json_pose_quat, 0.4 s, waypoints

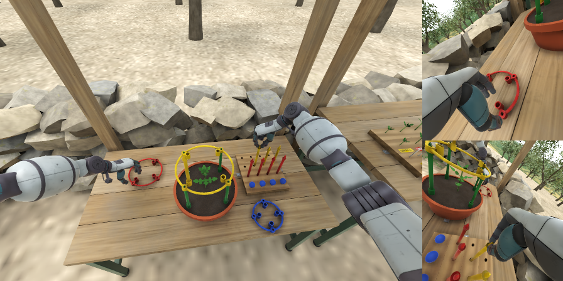R 784 -232 219, 0 0 -100, 20 98 0, 0, tips 21 46 153, 24 71 154, 9 54 86. L 645 483 68, 1 0 -100, -88 48 -1, 61, tips 22 -17 153, 34 -98 155, 9 -98 154. Head 3 46. Camera 137 4 909, 70 4 -72, 5 -100 0
{"right": {"position": [0.784, -0.232, 0.219], "rotation": [0.002, -0.101, -0.995, -0.002], "gripper": 0.000, "thumb": [0.021, 0.046, 0.153], "index": [0.024, 0.071, 0.154], "middle": [0.009, 0.054, 0.086]}, "left": {"position": [0.645, 0.483, 0.068], "rotation": [0.003, -0.511, 0.859, -0.002], "gripper": 0.061, "thumb": [0.022, -0.017, 0.153], "index": [0.034, -0.098, 0.155], "middle": [0.009, -0.098, 0.154]}, "head": [0.051, 0.800]}

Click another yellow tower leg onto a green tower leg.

{"right": {"position": [0.777, -0.200, 0.312], "rotation": [0.003, -0.101, -0.995, -0.002], "thumb": [0.022, 0.053, 0.151], "index": [0.025, 0.064, 0.152], "middle": [0.009, 0.054, 0.081]}, "left": {"thumb": [0.022, -0.018, 0.153], "index": [0.034, -0.099, 0.154]}}
